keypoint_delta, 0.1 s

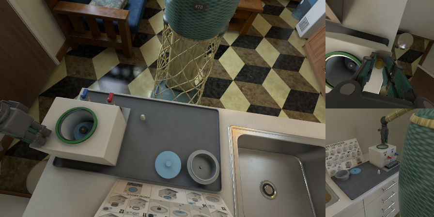R -362 488 150, 0 100 0, -98 0 18, 28. Base. Camera 708, 5 88 46, 100 -6 0

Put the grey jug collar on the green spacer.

R500500500500500500500501500 B500500500
